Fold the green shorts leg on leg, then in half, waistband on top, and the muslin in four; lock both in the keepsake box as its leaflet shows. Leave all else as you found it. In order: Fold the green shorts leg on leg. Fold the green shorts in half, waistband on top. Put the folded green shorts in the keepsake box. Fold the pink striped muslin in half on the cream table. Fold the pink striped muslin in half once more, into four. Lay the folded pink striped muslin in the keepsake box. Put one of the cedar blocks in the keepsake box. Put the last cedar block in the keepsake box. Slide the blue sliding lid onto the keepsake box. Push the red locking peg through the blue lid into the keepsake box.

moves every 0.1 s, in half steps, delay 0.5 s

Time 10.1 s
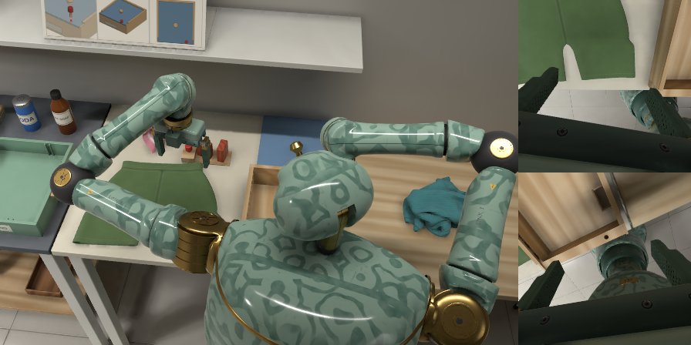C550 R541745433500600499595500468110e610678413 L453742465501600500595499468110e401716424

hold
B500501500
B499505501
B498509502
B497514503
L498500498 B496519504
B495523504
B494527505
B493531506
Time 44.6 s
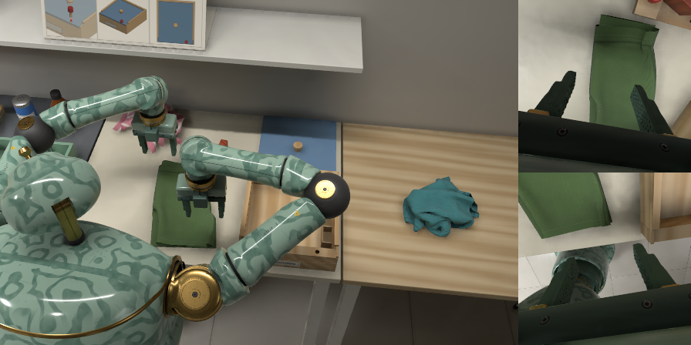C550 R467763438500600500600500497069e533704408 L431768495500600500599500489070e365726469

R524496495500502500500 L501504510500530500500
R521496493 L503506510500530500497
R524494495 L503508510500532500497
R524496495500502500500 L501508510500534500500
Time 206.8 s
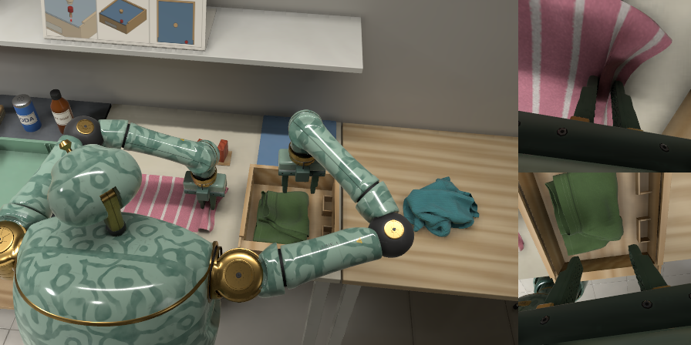C550 R524758454500600500600500498059e566720396 L464802473502600500599498489018e395724467

L498508500500500502493
L498508498500500500494
L498508498500500500494
L498508500500500500494
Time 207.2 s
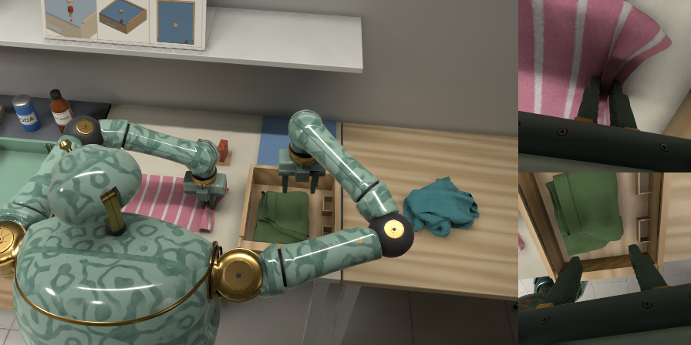C550 R524758454500600500600500498059e566720396 L464802473502600500599498489013e395724467

hold
hold
L498496498
L496488499
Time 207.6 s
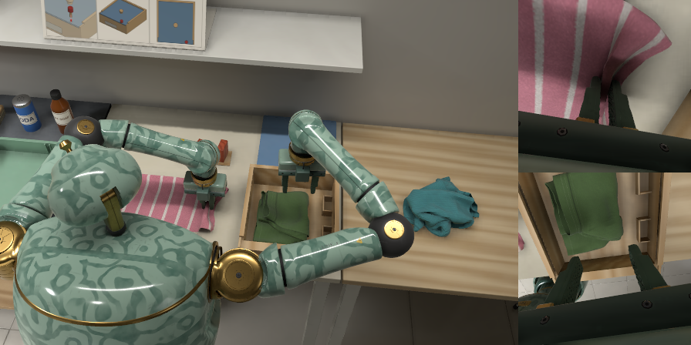C550 R524758454500600500600500498059e566720396 L464802473502600500599498489011e395724467

L496480501
L496476501
L496474501500500498500
L494476499
L490474499500500498500
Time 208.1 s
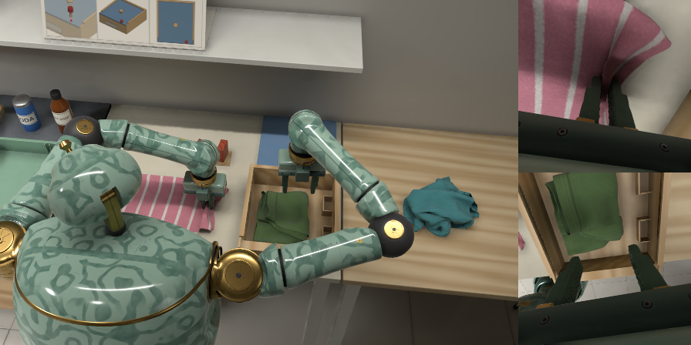C550 R524759454500600500600500498059e566720396 L464802473502600500599498489011e395723467

L488472502499500496500
L484472502497500496500
L482472502497500494500
L478472501499500494500
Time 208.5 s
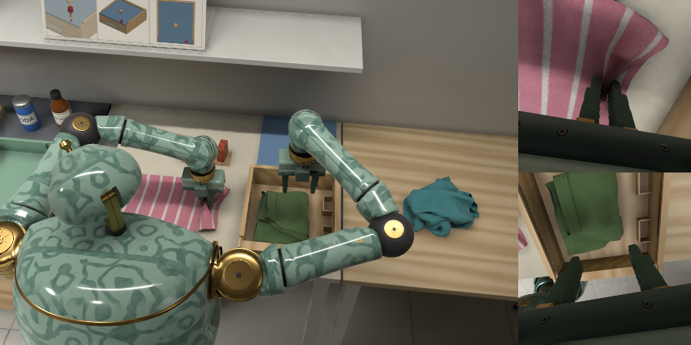C550 R524758454500600500600500498059e566720396 L463798473503600500599497489011e393720467

L474472501499500494500
L472472504499500492500
L472474504499500490500
L480484503
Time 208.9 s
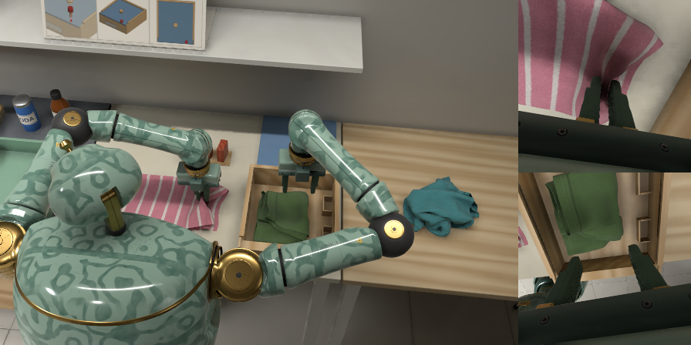C550 R524758454500600500600500498059e566720396 L461792473505600499599495490011e389717468

hold
hold
hold
hold
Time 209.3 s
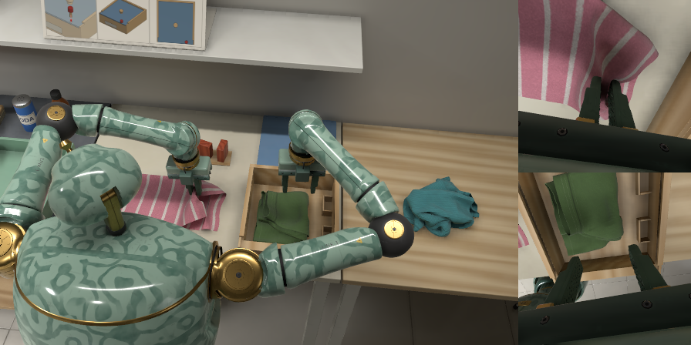C550 R524759454500600500600500498059e566720396 L455786474510599499599490489011e380714469

hold
hold
hold
hold
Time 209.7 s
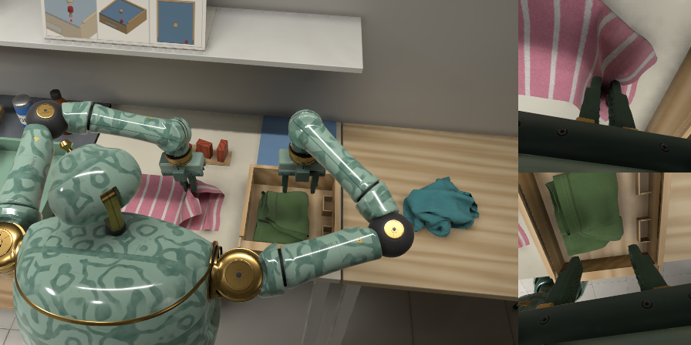C550 R524759454500600500600500498059e566720396 L453784474513599498599487489011e376713469

hold
L506506497500500502500
L512512496501500504500
L516516496501500504500
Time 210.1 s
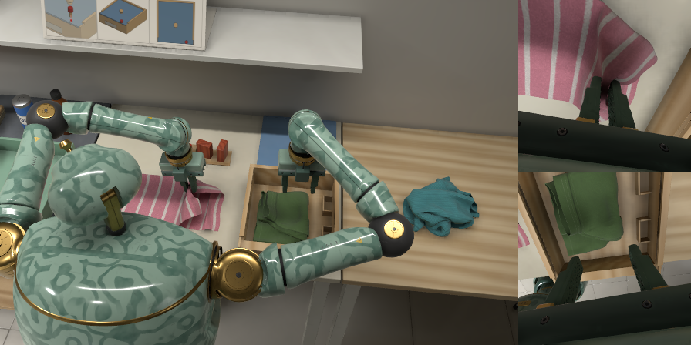C550 R524759454500600500600500498059e566720396 L453784474513599498599487489011e376713469

L518518496501500504500
L518520498503500506500
L518522498503500506500
L518524496501500506500
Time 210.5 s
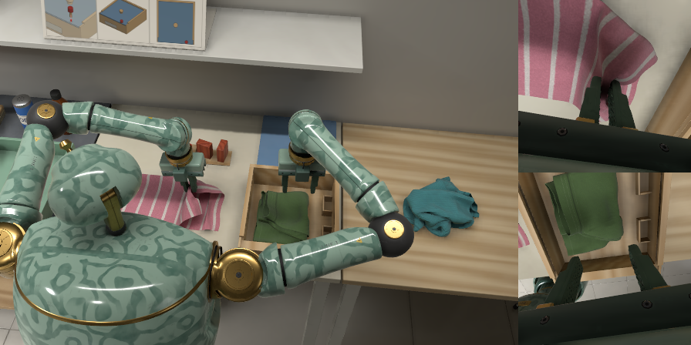C550 R524758454500600500600500498059e566720396 L453785474512599498599487489011e377713469

L516526496501500506500
L516526498
L514526498500500502500
L512524496500500502500
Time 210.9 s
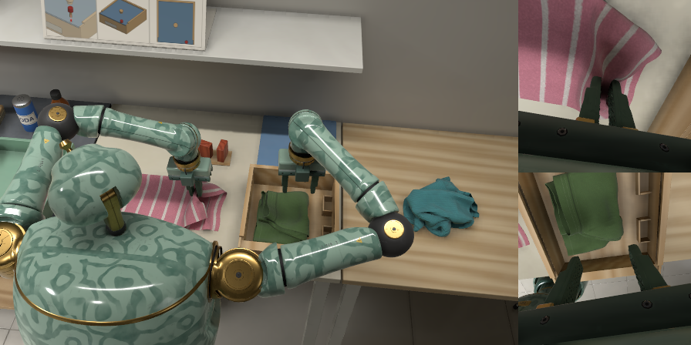C550 R524759454500600500600500498059e566720396 L457789474509600499599491489011e383715469

L510524497501500504500
L510522497
L508520499
hold
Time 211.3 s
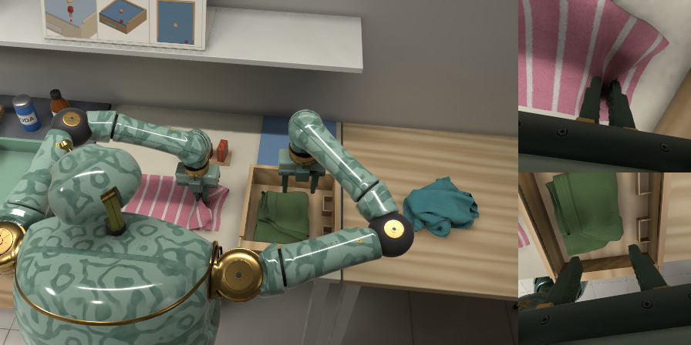C550 R524759454500600500600500498059e566720396 L461795473504600499599495489011e390718468

hold
hold
L500506498
L500512498500500500510
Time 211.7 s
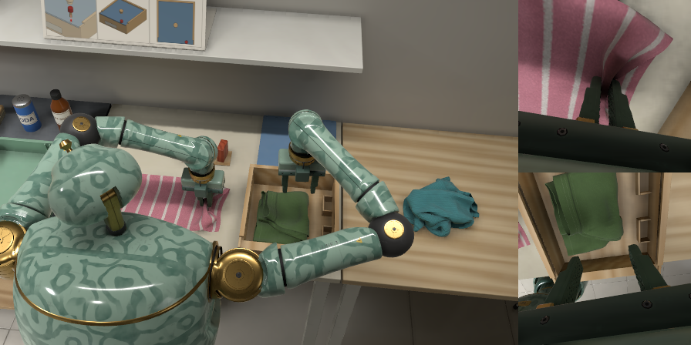C550 R524759454500600500600500498059e566720396 L463800473502600499599498489011e394722467

L500510498500500500507
hold
hold
hold
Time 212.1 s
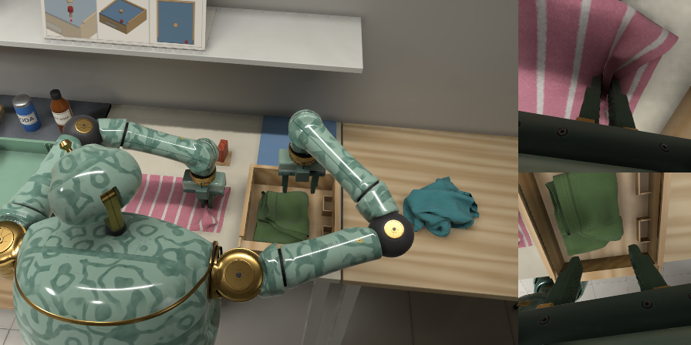C550 R524759454500600500600500498059e566720396 L464801473502600499599498489011e394723467

hold
L498504498500500500507
hold
hold
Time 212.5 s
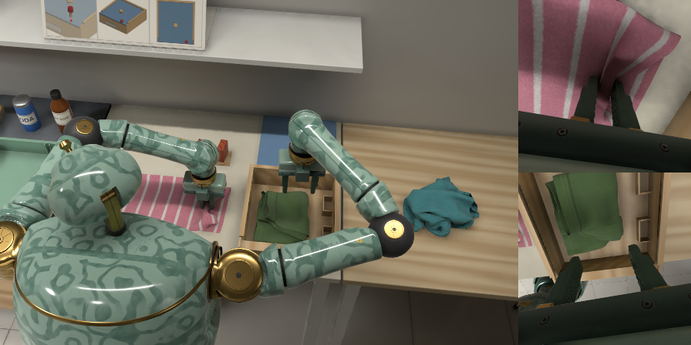C550 R524759454500600500600500498059e566720396 L464802473502600499599498490018e395724467

hold
L498504500500500500507
hold
L498504500500500500508
hold
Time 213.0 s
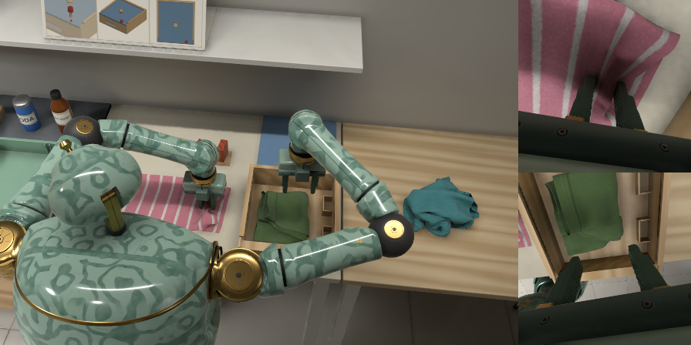C550 R524759454500600500600500498059e566720396 L464802473502600499599498490025e395724467

L498504498500502500507
hold
L498504500500500500508
hold
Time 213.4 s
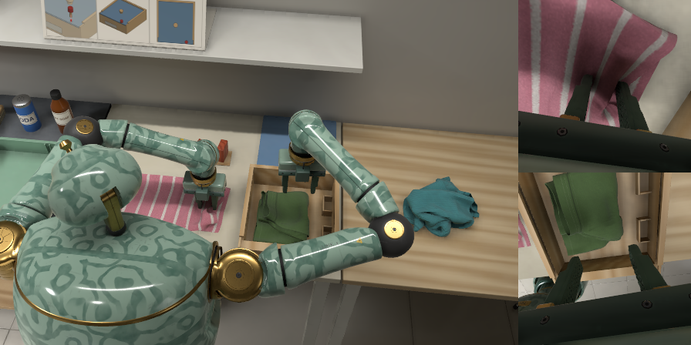C550 R524759454500600500600500498059e566720396 L464802473502600499599498490039e395724467

L498504500500500500505
hold
L498502498
L498494498
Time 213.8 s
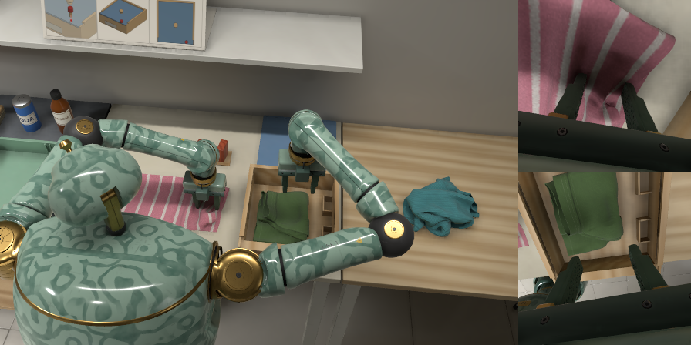C550 R524759454500600500600500498059e566720396 L464802473502600499599498489053e395724467

L500484500500500500490
L504474499500500500490
L508470497500500500485
L506480497
L502492500
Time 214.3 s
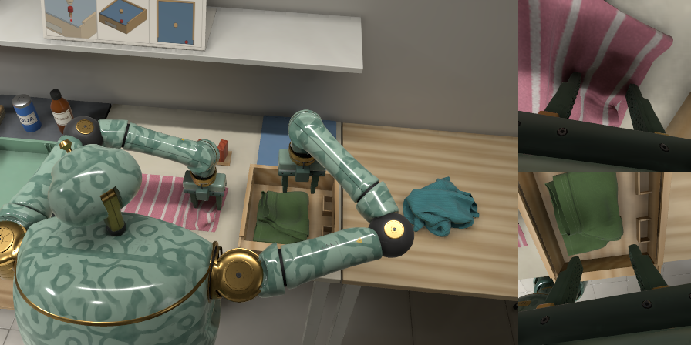C550 R524759454500600500600500498059e566720396 L463802473502600499599498489057e395724467

L500498500
hold
hold
hold
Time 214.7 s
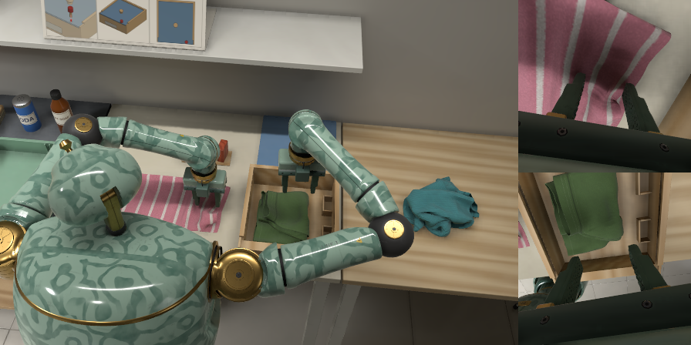C550 R524758454500600500600500498059e566720396 L464798473502600499599498489046e395721467

L501500506502498500500
L505502509502494500500
L506504511500492500500
L506506513500492500500
L506508511500492500500
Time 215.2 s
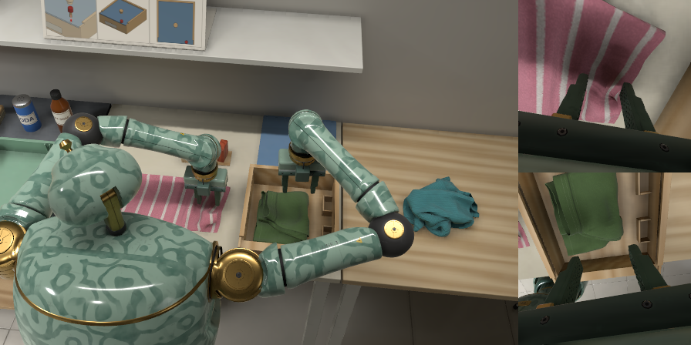C550 R524759454500600500600500498059e566720396 L465797473502600499599498489041e395721467

L505510507500492500500
L502514502
L500516500
L500518500
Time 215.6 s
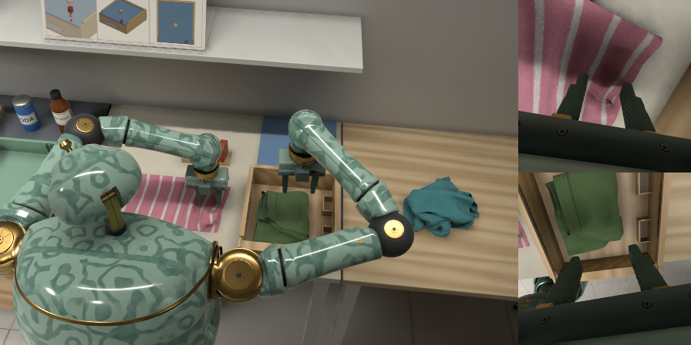C550 R524759454500600500600500498059e566720396 L465798475502600500600498493041e396721466

L500518498
hold
L498508498500500500497
L498508498500500500490
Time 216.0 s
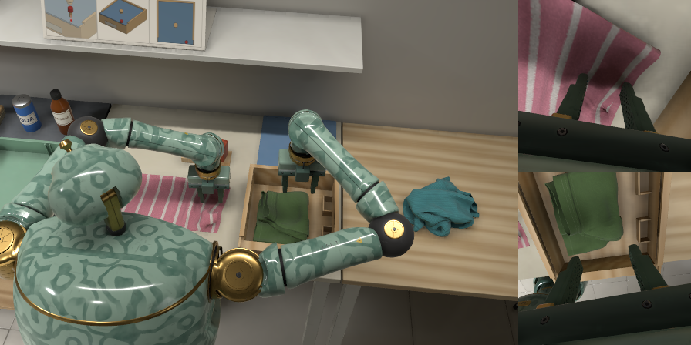C550 R524759454500600500600500498059e566720396 L466800476501600500600499498041e398723466

L498508498500500500505
L500508500500500500509
hold
hold
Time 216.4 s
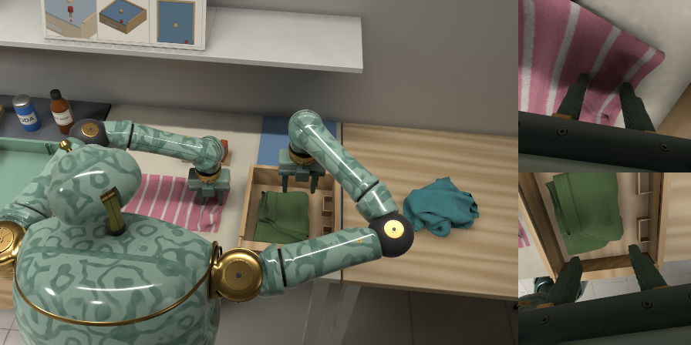C550 R524758454500600500600500498059e566720396 L466802476502600500600498498041e398725466

L498508500500500500497
hold
L498508500500500500497
hold
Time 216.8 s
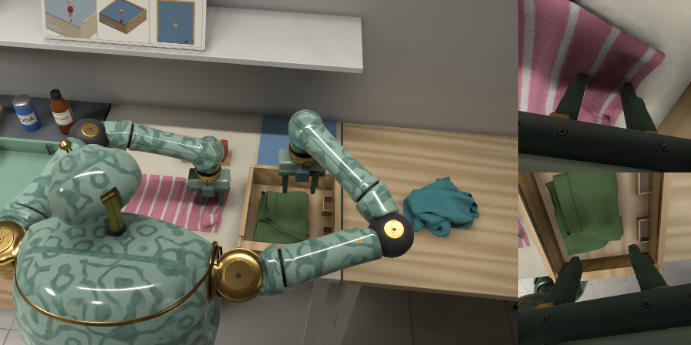C550 R524759454500600500600500498059e566720396 L467802476502600500600498498043e398725466

L498508500500500500497
hold
L498508498500500500497
hold
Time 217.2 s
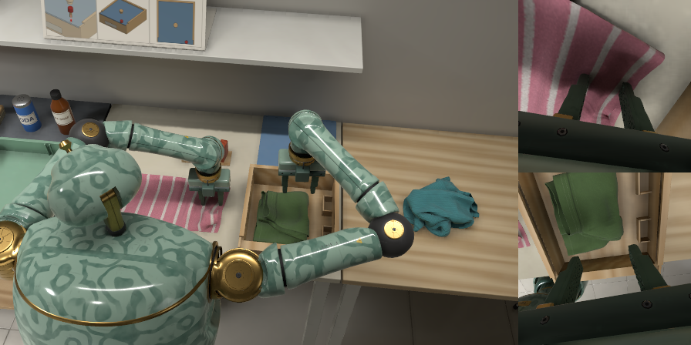C550 R524759454500600500600500498059e566720396 L467802476502600500600498498039e398725466

L498508500500500500496
hold
L498508500500500500497
hold
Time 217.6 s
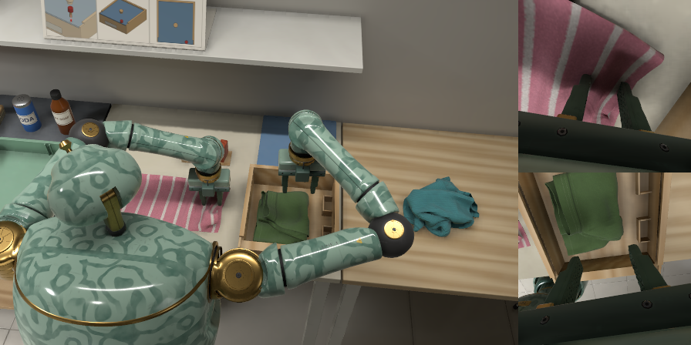C550 R524758454500600500600500498059e566720396 L466802476502600500600498498035e398725466

L498508500500500500496
hold
L500508498500500500496
hold
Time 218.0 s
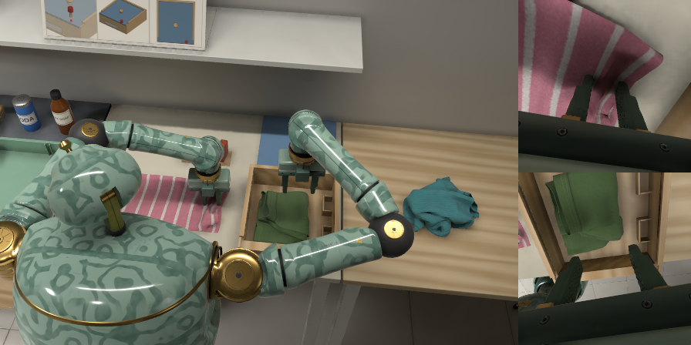C550 R524758454500600500600500498059e566720396 L466802476502600500600498498029e398725466

L498508500500500500496
R500500500 Le504498499
L498508498500500500497
hold
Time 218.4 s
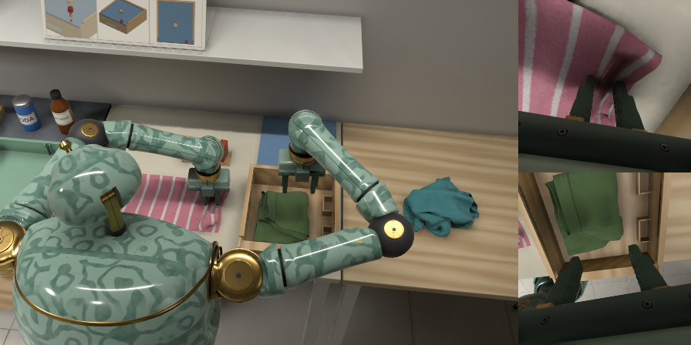C550 R524758454500600500600500498059e566720396 L466802477502600500600498498024e398725466

L500508498500500500495
hold
L500508500500500500494
L498508498500500500494
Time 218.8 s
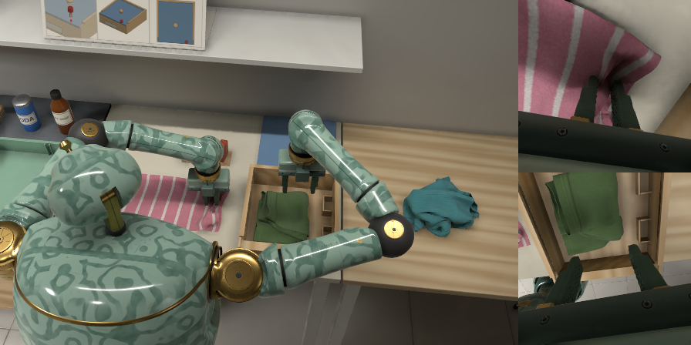C550 R524759454500600500600500498059e566721396 L466802477502600500600498498018e398724466

hold
hold
hold
hold
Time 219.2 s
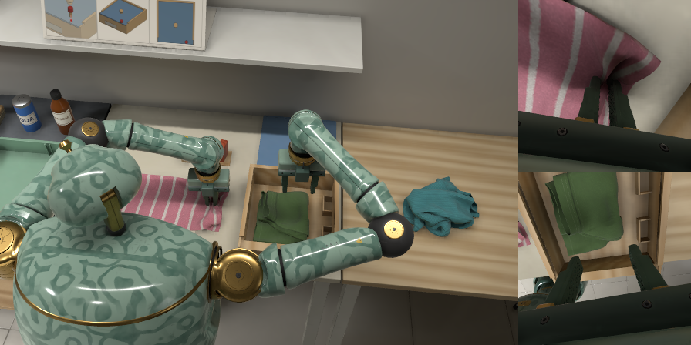C550 R524758454500600500600500498059e566721396 L466802477502600500600498498012e398724466

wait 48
L498496498
L498486498
L498480500500500500495
L496476501
L494476501500500498500
L492476499
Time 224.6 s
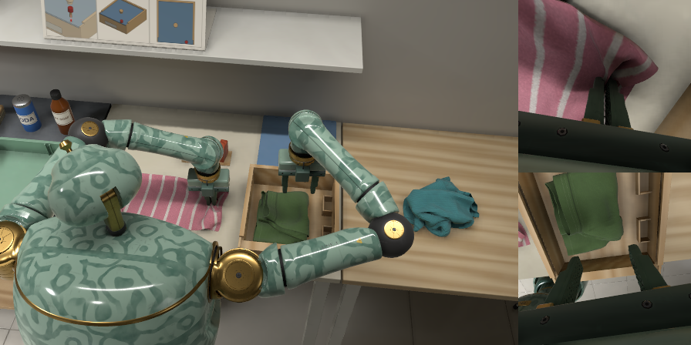C550 R524759454500600500600500498059e566721396 L466802476502600500600498498004e398724466

L490474499500500498500
L490474501499500496500
L492484501
L496494501
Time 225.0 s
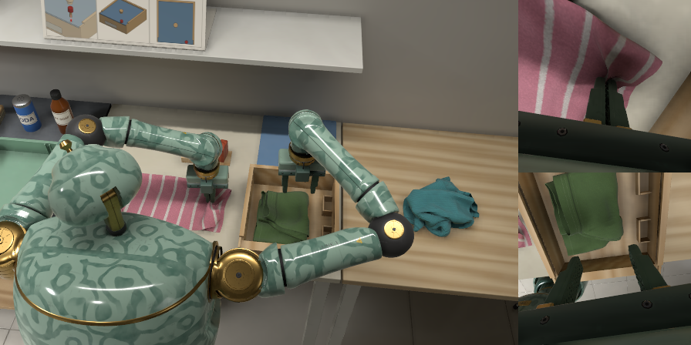C550 R524759454500600500600500498059e566721396 L466798477502600500600498498002e397722466

hold
hold
hold
hold
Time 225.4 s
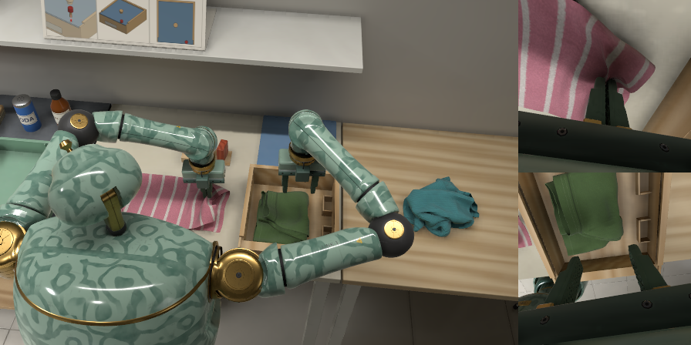C550 R524759454500600500600500498059e566721396 L464793477505600500600495498002e393718467

L504508499
L506516497
L508520497500500502500
L508522499
L508524497
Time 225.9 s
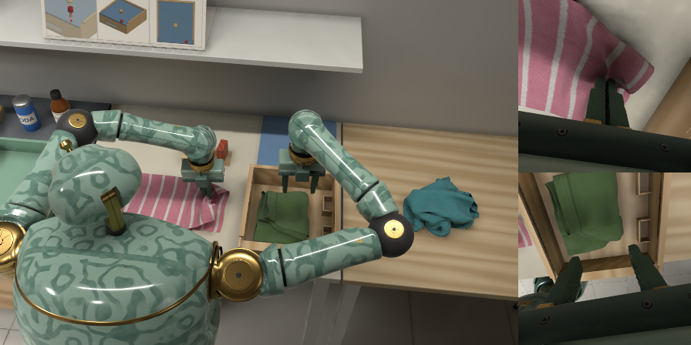C550 R524759454500600500600500498059e566721396 L463793477505600499600495498002e393718467

L506524497
L504524497
L504520499500500500511
L502512500
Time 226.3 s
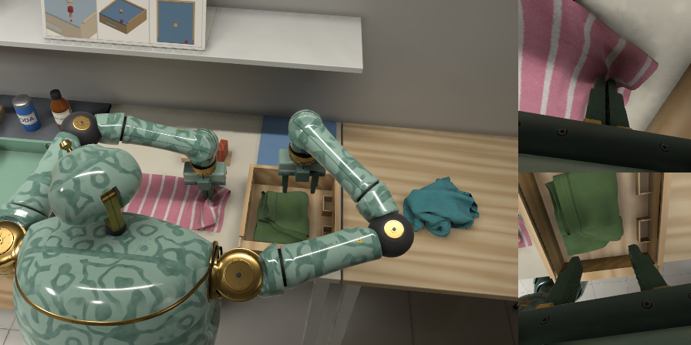C550 R524759454500600500600500498059e566721396 L465797477504600499600496498002e394720467

hold
hold
L500502498500500500507
hold
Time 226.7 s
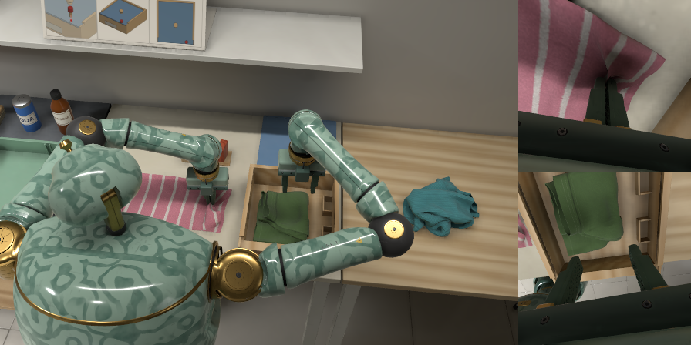C550 R524759454500600500600500498059e566721396 L466802476504600499600496498002e397723467

L498504498500500500508
hold
L498504500500500500509
hold
